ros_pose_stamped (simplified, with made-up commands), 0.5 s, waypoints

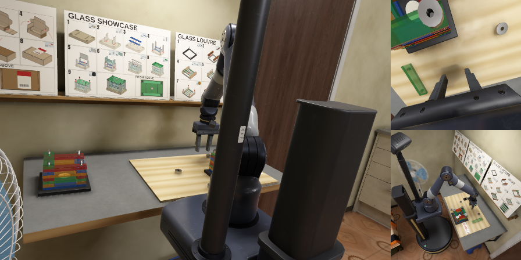R 479 -177 85, 1 0 -100, 5 100 0, 44. Base. Camera -428 488 463, 80 -54 -26, -52 -84 14
pose: {position: {x: 0.4787, y: -0.1772, z: 0.0851}, orientation: {x: 0.026, y: 1.000, z: 0.002, w: 0.003}}
gripper: {position: 0.0441}
base: {forward: 0.0000, left: 0.0000, turn_left: 0.000}

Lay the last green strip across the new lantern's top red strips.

pose: {position: {x: 0.4810, y: -0.3278, z: 0.0527}, orientation: {x: 0.021, y: 1.000, z: -0.002, w: 0.003}}
base: {forward: 0.0001, left: 0.0000, turn_left: 0.000}
